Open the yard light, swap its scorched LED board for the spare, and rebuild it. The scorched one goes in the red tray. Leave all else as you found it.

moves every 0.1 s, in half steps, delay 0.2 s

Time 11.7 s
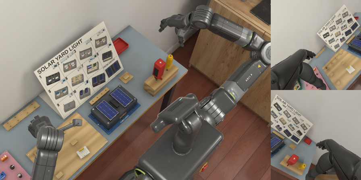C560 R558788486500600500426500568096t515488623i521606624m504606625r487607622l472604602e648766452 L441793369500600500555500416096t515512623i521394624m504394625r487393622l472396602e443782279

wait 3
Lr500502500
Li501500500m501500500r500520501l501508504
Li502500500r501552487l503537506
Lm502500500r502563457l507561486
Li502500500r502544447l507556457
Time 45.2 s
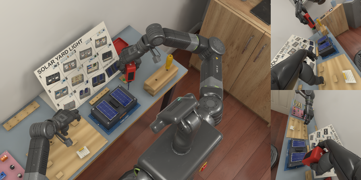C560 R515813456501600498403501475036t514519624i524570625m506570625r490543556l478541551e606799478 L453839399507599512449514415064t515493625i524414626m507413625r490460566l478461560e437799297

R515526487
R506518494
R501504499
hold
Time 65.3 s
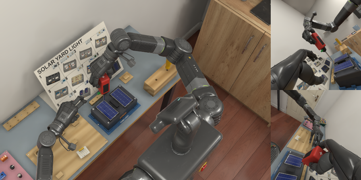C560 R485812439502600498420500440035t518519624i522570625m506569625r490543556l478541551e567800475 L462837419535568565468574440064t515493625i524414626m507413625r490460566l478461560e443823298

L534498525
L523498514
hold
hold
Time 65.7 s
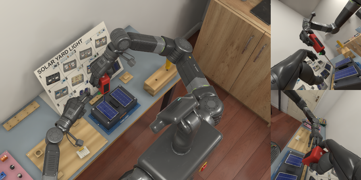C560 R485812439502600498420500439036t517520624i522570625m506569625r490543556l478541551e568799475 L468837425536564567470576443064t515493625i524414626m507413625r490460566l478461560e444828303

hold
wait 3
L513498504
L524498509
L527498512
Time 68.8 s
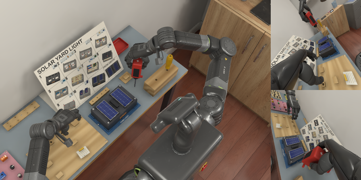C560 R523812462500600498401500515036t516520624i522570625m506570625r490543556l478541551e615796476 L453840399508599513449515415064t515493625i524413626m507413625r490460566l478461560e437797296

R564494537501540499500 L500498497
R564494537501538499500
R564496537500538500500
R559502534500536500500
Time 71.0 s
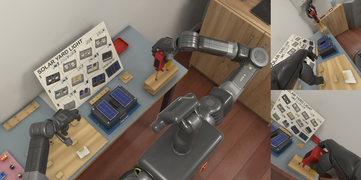C560 R550818478499600498423500564036t516520624i522570625m507570625r490543556l478541551e645789460 L453840399507599511449513415064t515493625i524413626m507413625r490460566l478461560e437797297

R504498498500502500500 L499498499
R508502500500504500500
R507512498
R501524499
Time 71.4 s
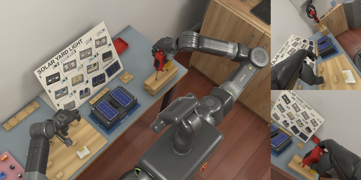C560 R550818478499600498424500565036t516519624i524570625m505569625r490543556l478541551e646789459 L453840399507599511449513415064t515493625i524413626m507413625r490460566l478461560e437797297

R499540499
R499552499
R503560497
R503576497497500497500m501478491
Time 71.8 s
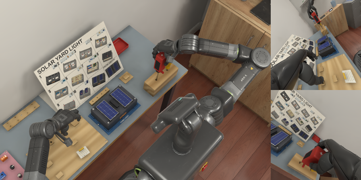C560 R551822478499600498424500565036t516519624i524570625m505569625r490543556l478541551e648788458 L453840399507599511449513415064t515493625i524413626m507413625r490460566l478461560e437797297

R504580498
R502536504
R501510499
hold
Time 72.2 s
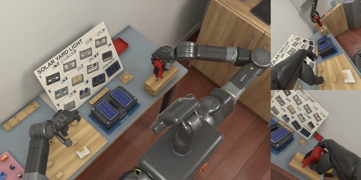C560 R551834478499600499424500565036t516518624i525569625m507569623r490543556l478541551e649787456 L453840399507599511449513415064t515493625i524413626m507413625r490460566l478461560e437797297

hold
hold
R500498497t503537488i496483495m498483494
Rt501514498i498494499m499494499
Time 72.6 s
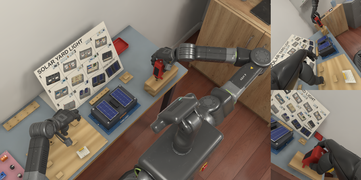C560 R551836478498600499425500566036t516519624i526569625m508569624r490543556l478541551e649787456 L453840399507599511449513415064t515493625i524413626m507413625r490460566l478461560e437797297

Rt500499500i500501500m501500500
Rt500499500i501501500m501501500
Rt500499499i501502500m501502500
Rt500499500i500502500m500502500
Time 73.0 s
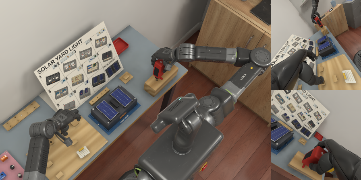C560 R551836478498600499425500566038t516517625i525569625m507569624r490543556l478541551e649787456 L453840399507599511449513415064t515493625i524413626m507413625r490460566l478461560e437797297

Rt500496499i500505500m500506500r500499501l500499501
Rt499493500i499510500m499512501r500500503
Rt499490500i499515500m499516501r500499505l500499504
Rt499493500i498512500m499511501r500497505l501499503
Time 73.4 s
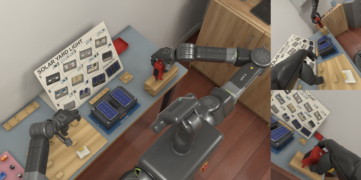C560 R551836478499600498425500566044t516514624i526573625m508573624r490543556l478541551e649787456 L453840399507599511449513415064t515493625i524413626m507413625r490460566l478461560e437797297

Rt500497500m499505500r500498506l501499506
Ri499502500r500500503
R500494500r500501503
R500472500r500500502l500500502
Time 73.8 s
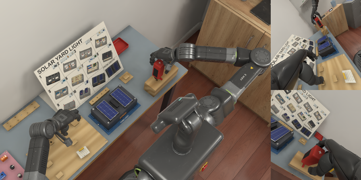C560 R551836478499600498425500566067t515506624i524587625m507587625r490540562l478540555e649787456 L453840399507599511449513415064t515493625i524413626m507413625r490460566l478461560e437797297

R499444501
R499416499
R494402494
R474418475
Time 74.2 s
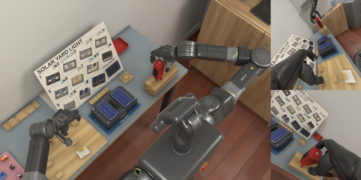C560 R551830478499600498425500566067t515506624i524587625m507587625r490541565l478539559e649787456 L453840399507599511449513415064t515493625i524413626m507413625r490460566l478461560e437797297

R448446453
R427478438e398530569
R416496431501502499500e378522566
R411506426
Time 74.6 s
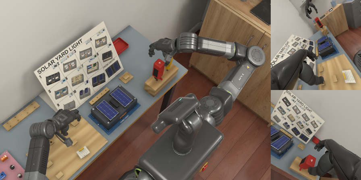C560 R546814474498600498425500566067t515506624i524587625m507587625r490541566l478539559e640791464 L453840399507599511449513415064t515493625i524413626m507413625r490460566l478461560e437797297

R414512425
R414518428
R412522430500502500500
R414530434e367510506
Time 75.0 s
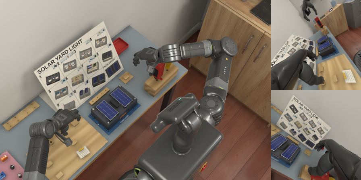C560 R528815459499600499425500566067t515506624i524587625m507587625r490541566l478539559e612795477 L453840399507599511449513415064t515493625i524413626m507413625r490460566l478461560e437797297

R415540438501500499500e384496497
R421556452501500499500e405504489
R430570463501502501500e423524485
R453592480e460548487
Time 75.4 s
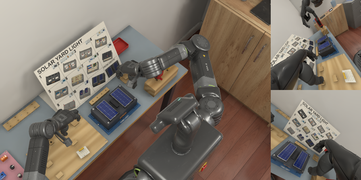C560 R509822445500600499426501567067t515506624i524587625m507587625r490541566l478539559e585797479 L453840399507599511449513415064t515493625i524413626m507413625r490460566l478461560e437797297

R477602492e491556489
R496596499e510552493
R503584500
R504566501500500500500
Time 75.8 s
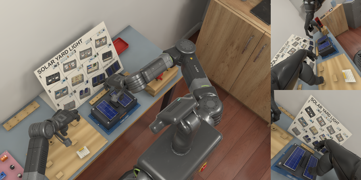C560 R498837440500600500427500568067t515506624i524587625m507587625r490541566l478539559e574805476 L453840399507599511449514415064t515493625i524413626m507413625r490460566l478461560e437797297

R503550500
R503526500
R503508500
hold
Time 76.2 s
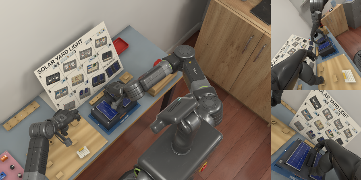C560 R497855440500600500426500568067t515506624i524587625m507587625r490541566l478539559e576813475 L453840399507599511449514415064t515493625i524413626m507413625r490460566l478461560e437797297

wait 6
R504498501
hold
hold
hold
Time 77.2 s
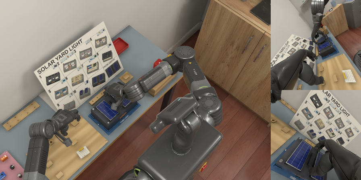C560 R498856441500600500426500568067t515506624i524587625m507587625r490541566l478539559e577813475 L453840399507599511449514415064t515493625i524413626m507413625r490460566l478461560e437797297

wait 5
R504510498
R504522498
R504526498
R503520500
R503512500
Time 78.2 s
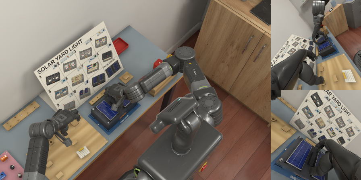C560 R498858441500600500426500568067t515506624i524587625m507587625r490541566l478539559e577815474 L453840399507599511449514415064t515493625i524413626m507413625r490460566l478461560e437797297

R503504500
hold
hold
Rt500506500i500495500m500495500
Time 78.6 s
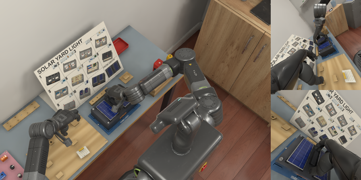C560 R498861441500600500426500568067t515506624i524587625m507587625r490541566l478539559e578816474 L453840399507599511449514415064t515493625i524413626m507413625r490460566l478461560e437797297

hold
Rt500506500
Rt500505500i500495500m500495500
Rt499504500i500495500m500495500
Rt499500500i500495500
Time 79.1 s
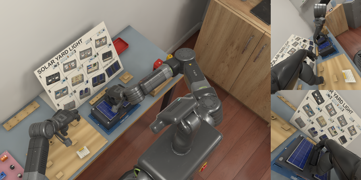C560 R498861441500600500427500568058t516511624i524585625m507583625r490541566l478539559e578816474 L453840399507599511449514415064t515493625i524413626m507413625r490460566l478461560e437797297

Ri500495500m500496500
Rt500499500i500495500m500496500
Ri500495500m500496500
Ri500495500m500501500
Ri500495500
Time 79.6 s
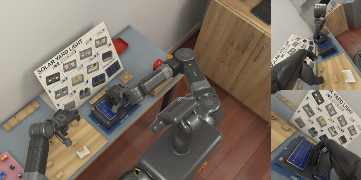C560 R498861441500600500427500568052t515512624i524580625m507577625r490541566l478539559e578816474 L453840399507599511449514415064t515493625i524413626m507413625r490460566l478461560e437797297

Ri500495500
Ri500495500
Rt500507500i499497500m500497500
Rt501514499i499494499m500494499r500500497l501500498
Rt501519497i499492498m500492498
Ri499491498l501501497
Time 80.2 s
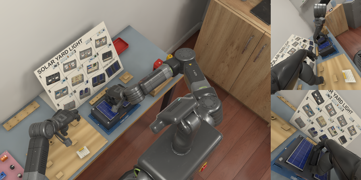C560 R498861441500600500427500568051t515511624i524576626m507578625r490541566l478539559e578816474 L453840399507599511449514415064t515493625i524413626m507413625r490460566l478461560e437797297

Rt501518497i499489498m499491498r500500497
R501498499l501500498
R501492499r500500497l500500498
R500486500
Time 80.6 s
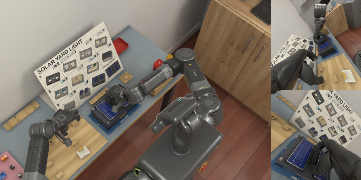C560 R498861441500600500427500568047t515514624i524576625m506576625r490541562l479540556e578816474 L453840399507599511449514415064t515493625i524413626m507413625r490460566l478461560e437797297

R501480501r500500497l500500498
R503484500
Rm500492498r500501497l500501498
R501494499
